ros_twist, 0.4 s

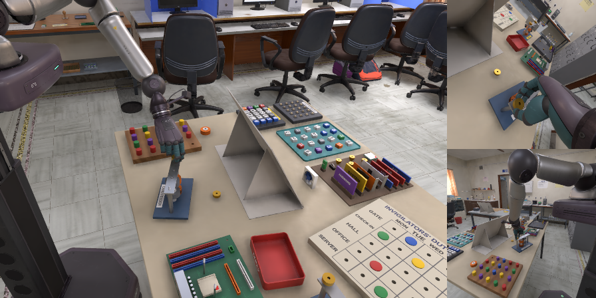R 459 113 125, 0 0 -100, 51 -86 0, 19, tips 15 28 124, 23 62 125, 6 60 125, -10 41 57, -22 41 52. Camera 604 -728 749, 1 82 -57, 100 1 4

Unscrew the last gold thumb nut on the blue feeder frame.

twist: {linear: {x: 0.001, y: 0.004, z: 0.003}, angular: {x: 0.00, y: 0.01, z: 0.00}}
gripper: {position: 0.018}
thumb: {thumb_x: -0.004, thumb_y: -0.053, thumb_z: 0.014}
index: {index_x: 0.003, index_y: 0.027, index_z: 0.008}
middle: {middle_x: 0.000, middle_y: 0.022, middle_z: 0.009}
ring: {ring_x: 0.001, ring_y: 0.002, ring_z: -0.001}
little: {little_x: 0.000, little_y: 0.000, little_z: 0.000}
